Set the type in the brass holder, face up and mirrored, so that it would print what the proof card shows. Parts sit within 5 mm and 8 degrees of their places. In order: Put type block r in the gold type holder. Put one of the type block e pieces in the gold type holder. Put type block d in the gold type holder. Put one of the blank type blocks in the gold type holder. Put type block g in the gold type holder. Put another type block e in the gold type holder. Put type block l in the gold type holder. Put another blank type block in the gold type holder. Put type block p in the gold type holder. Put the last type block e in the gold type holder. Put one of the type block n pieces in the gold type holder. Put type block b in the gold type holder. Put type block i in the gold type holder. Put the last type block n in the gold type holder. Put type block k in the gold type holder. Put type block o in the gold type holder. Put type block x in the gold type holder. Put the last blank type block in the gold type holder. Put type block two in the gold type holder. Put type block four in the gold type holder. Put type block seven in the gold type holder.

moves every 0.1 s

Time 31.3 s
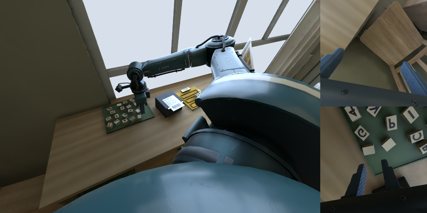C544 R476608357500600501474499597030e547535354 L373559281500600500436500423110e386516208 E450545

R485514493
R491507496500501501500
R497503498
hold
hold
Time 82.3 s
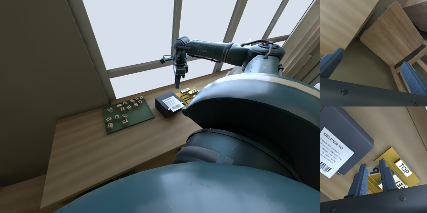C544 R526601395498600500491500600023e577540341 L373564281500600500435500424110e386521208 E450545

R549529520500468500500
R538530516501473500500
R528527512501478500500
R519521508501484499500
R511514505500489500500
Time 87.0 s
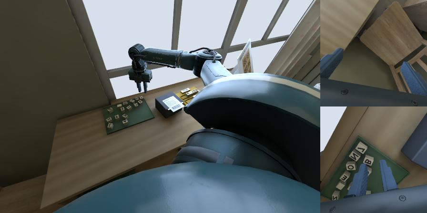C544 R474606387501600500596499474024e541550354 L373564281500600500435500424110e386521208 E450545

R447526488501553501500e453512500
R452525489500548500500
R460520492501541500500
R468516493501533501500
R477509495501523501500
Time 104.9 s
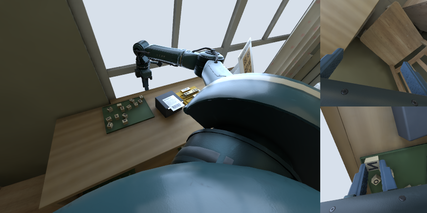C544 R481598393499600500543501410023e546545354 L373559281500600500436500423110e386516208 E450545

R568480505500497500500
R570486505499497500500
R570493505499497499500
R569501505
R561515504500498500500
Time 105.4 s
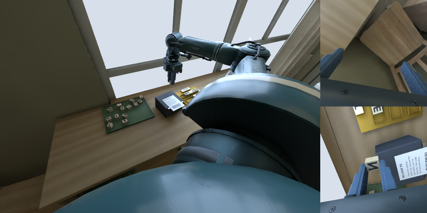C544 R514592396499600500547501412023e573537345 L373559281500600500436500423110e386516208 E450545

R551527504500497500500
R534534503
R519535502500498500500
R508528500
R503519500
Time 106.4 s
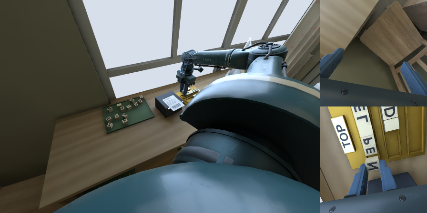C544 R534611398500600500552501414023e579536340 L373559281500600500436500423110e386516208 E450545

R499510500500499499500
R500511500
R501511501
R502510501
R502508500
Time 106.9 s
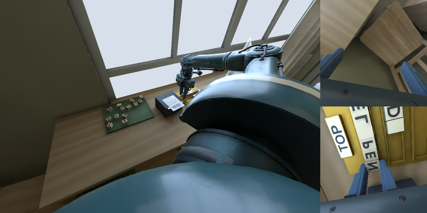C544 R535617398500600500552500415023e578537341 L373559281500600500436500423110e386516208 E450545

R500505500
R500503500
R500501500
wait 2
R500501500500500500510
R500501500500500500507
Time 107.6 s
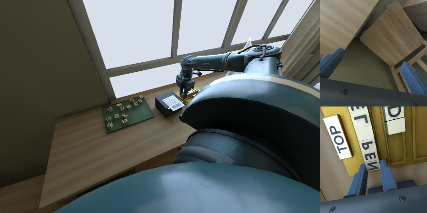C544 R534618398500600501552501415029e578538342 L373559281500600500436500423110e386516208 E450545

hold
hold
R500496500
R500490500
R499480500
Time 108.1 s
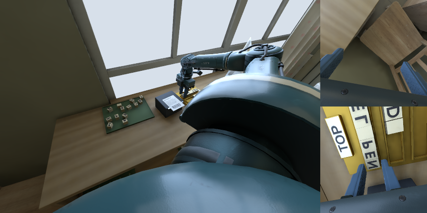C544 R534615398500600501552500415030e578537341 L373559281500600500436500423110e386516208 E450545

R497472500
R491464499500499500500
R479457497500497500500
R464459493500497500500
R448468490500497500500
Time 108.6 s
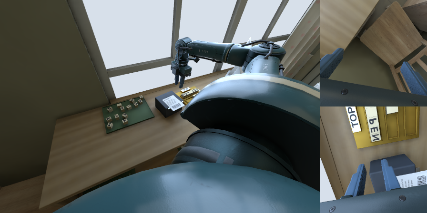C544 R523595396500600501555501416030e578536342 L373559281500600500436500423110e386516208 E450545

R438482488500497500500e468509521
R433495487499497500500e460508522
R433506488500497500500e456511520
R434516487500497500500
R438523488500497500500
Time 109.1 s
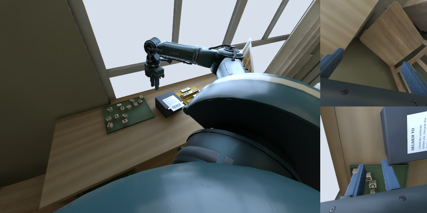C544 R491595389500600501559500419030e557542352 L373559281500600500436500423110e386516208 E450545

R444527489500497500500
R455529491500497500500
R467529493500498501500
R479526496500498501500
R489521498
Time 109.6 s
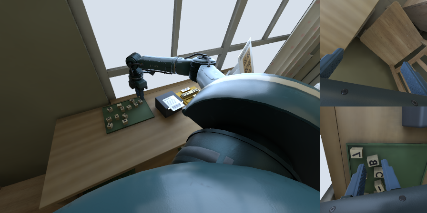C544 R469611385500600500563500422030e538550354 L373559281500600500436500423110e386516208 E450545

R496513499
hold
R500501500
hold
hold
R500503500
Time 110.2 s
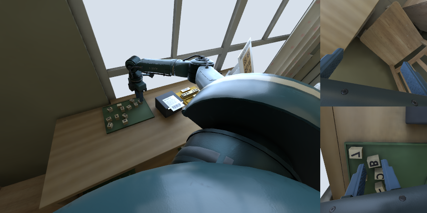C544 R468613385500600500563500422030e537551354 L373559281500600500436500423110e386516208 E450545

R500507500
R500511500
R500512500
R500509500
R500505500500500501500
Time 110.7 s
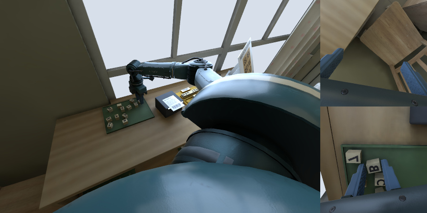C544 R468618385500600500563500422030e536553353 L373559281500600500436500423110e386516208 E450545

R500502500
hold
hold
R500500500500500500470
hold
hold
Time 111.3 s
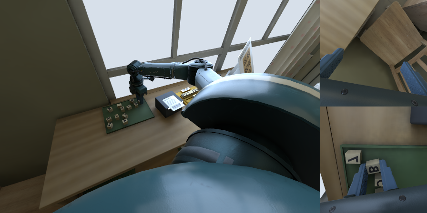C544 R468619385499600500563501422024e537553353 L373559281500600500436500423110e386516208 E450545

hold
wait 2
R500495500
R500490500
R500485500
R501481500500498500500
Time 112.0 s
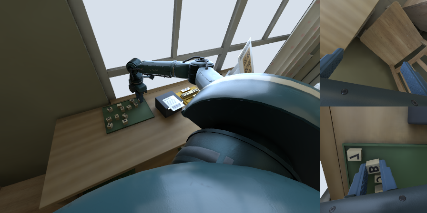C544 R468615385499600500563501422023e537552354 L373559281500600500436500423110e386516208 E450545

R505475501500490500500
R512471502500479499500
R525466502499468499500
R537463503499460500500
R550466504499455500500
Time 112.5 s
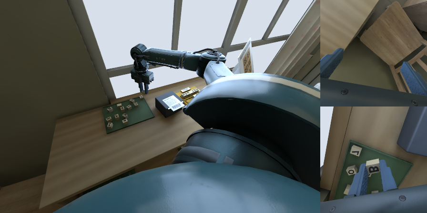C544 R476601385500600500587500450023e547545354 L373559281500600500436500423110e386516208 E450545

R559473504500451499500
R564482505500449500500
R566490505499449500500
R567499505499449499500
R566505505499449499500
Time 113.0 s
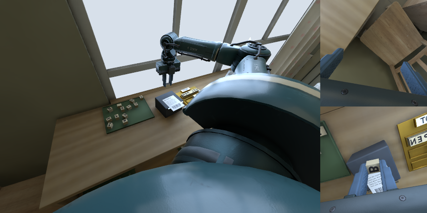C544 R512591389500600500589500546023e573537344 L373559281500600500436500423110e386516208 E450545

R566512504500449500500
R565516504500449500500
R563520504500449500500e527490476
R560522505500450500500
R556524505500453501500
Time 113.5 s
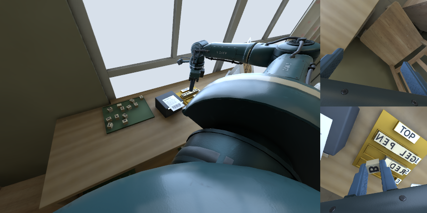C544 R546600391499600501517499599023e590530331 L373559281500600500436500423110e386516208 E450545

R553524503499456500500
R545521503500462500500
R537517503500468500500
R526512502500477500500
R517508501500485500500
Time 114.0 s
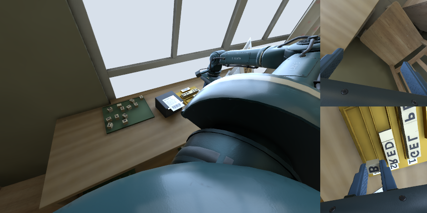C544 R568610393499600500455499589023e593528327 L373559281500600500436500423110e386516208 E450545

R509504501500492500500
hold
hold
hold
R500505500
R501511500
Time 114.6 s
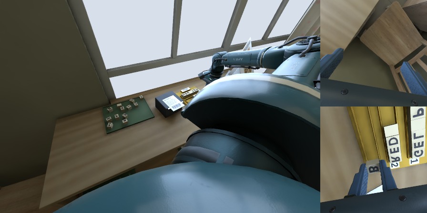C544 R571611393499600500449499586023e593528327 L373559281500600500436500423110e386516208 E450545

R501514500
R501514500
R500511500
R500508500
R501504500
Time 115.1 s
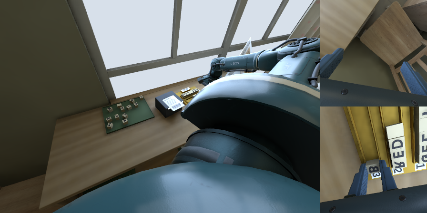C544 R571618393499600500449499586023e591529329 L373559281500600500436500423110e386516208 E450545

hold
hold
R501501500500500500510
R501501500500500500506
hold
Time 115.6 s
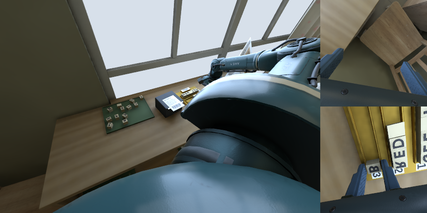C544 R571618393498600500449499586029e591529329 L373559281500600500436500423110e386516208 E450545

hold
R499496500
R499489500
R495483500500497500500
R487479498500491500500e505501494
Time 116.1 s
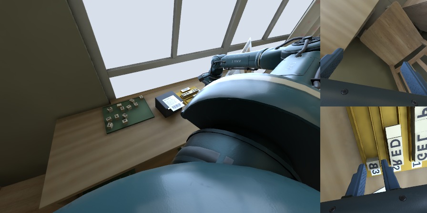C544 R570614393499600501447499585029e592528328 L373559281500600500436500423110e386516208 E450545

R474476496500485500500
R462475493500480500500
R450477491500476500500
R441479490500473500500
R438482490499472500500
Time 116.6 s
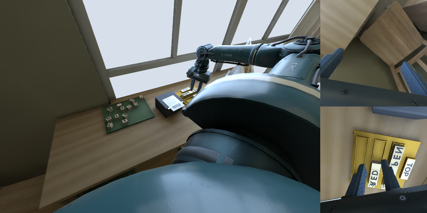C544 R549602389499600501419498559029e591529329 L373559281500600500436500423110e386516208 E450545

R436485489499472500500
R435488489500472500500
R435491489500472500500
R435494489500472500500
R435497489500472500500
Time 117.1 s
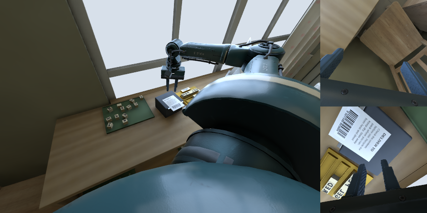C544 R514596383499600500401499511029e577536342 L373559281500600500436500423110e386516208 E450545

R435500488500472500500
R434504488500472500500e452512523
R435510489500472500500e448511520
R436515490500472501500e446512516
R441520489500473501500e448513511
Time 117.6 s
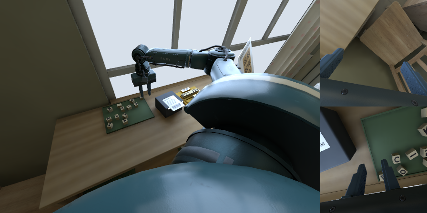C544 R476600376500600499411499455029e551543353 L373559281500600500436500423110e386516208 E450545

R446523490500475501500
R454525492501478500500
R464524494501482500500
R474520496500486501500
R483515497500491501500
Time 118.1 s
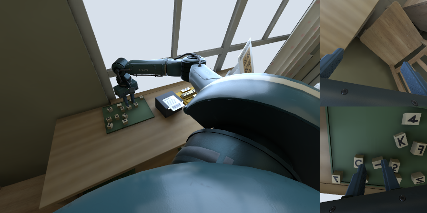C544 R456612372500600500431500427029e530549354 L373559281500600500436500423110e386516208 E450545

R491509498500495501500
R496503499
R499500500500499500500
hold
hold
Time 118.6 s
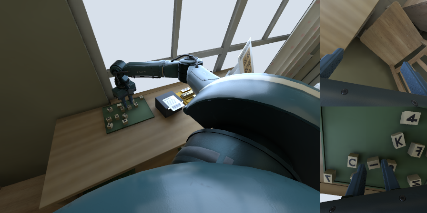C544 R454613372500600500434500425029e527551354 L373559281500600500436500423110e386516208 E450545

R501504500
R501507500
R501511500
R500512500
R500510500
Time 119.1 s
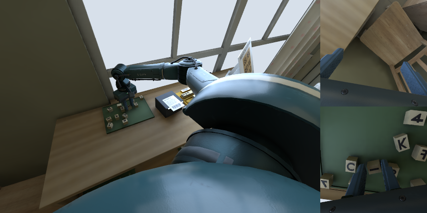C544 R454618372499600500434499425029e527552353 L373559281500600500436500423110e386516208 E450545

R500506500
hold
hold
R500500500500500500471
hold
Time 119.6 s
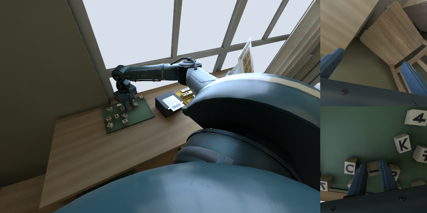C544 R454619372499600500434500425024e527553353 L373559281500600500436500423110e386516208 E450545

hold
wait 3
R500495500
R500490500
R500484500
R501481501500502500500
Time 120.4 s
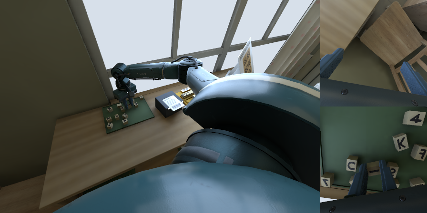C544 R454616372500600500434500425023e527551354 L373559281500600500436500423110e386516208 E450545

R507478502500507500500
R516476503500513500500
R528473506500520500500
R540472509500525500500
R550473511500528500500
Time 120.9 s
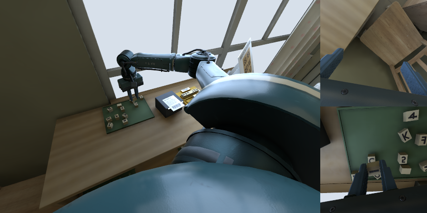C544 R466602375499600500416499446023e539546355 L373559281500600500436500423110e386516208 E450545

R556475512499530499500
R559479512499532499500
R560484513500532500500
R561490513500532500500
R562494513499532500500
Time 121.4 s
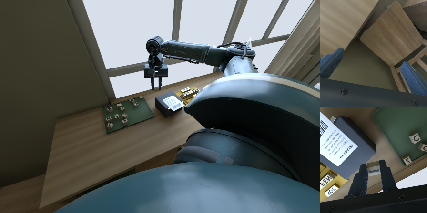C544 R497592382499600500400499502023e565539349 L373559281500600500436500423110e386516208 E450545

R562499513499531500500
R561505513500531500500
R560512513500531499500
R559517513500531499500
R554523512501530500500
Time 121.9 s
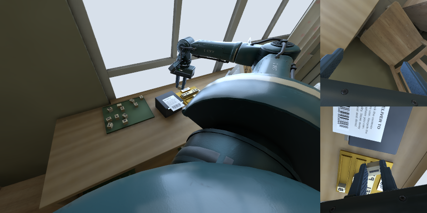C544 R529596389499600500418499557023e584533337 L373559281500600500436500423110e386516208 E450545

R546526510501527500500
R536527507500523500500
R527525505500519500500e505501496
R517520503500513500500
R509514502501508500500
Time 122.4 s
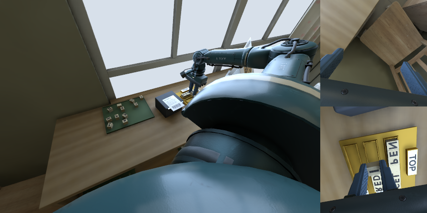C544 R547609393498600501446499584023e588531333 L373559281500600500436500423110e386516208 E450545

R503508501500504499500
hold
R500500500500500500500
hold
hold
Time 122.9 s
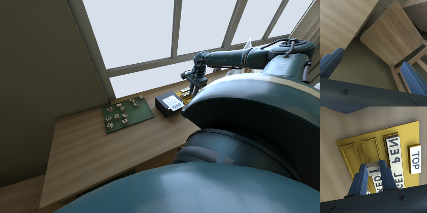C544 R548611393499600501449499586023e588531333 L373559281500600500436500423110e386516208 E450545

R499503500
R499506499499500501500
R500509499
R501511500
R501511501
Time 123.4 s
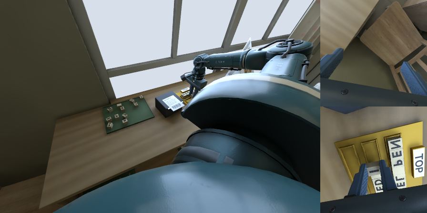C544 R548614393498600500449499586023e587532334 L373559281500600500436500423110e386516208 E450545

R502510501
R502508501
R500506500
R499503500
hold
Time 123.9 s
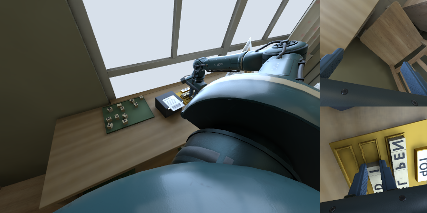C544 R549618393498600500449499586023e586533335 L373559281500600500436500423110e386516208 E450545

hold
R500501500500499500510
R500501500500499500507
hold
hold
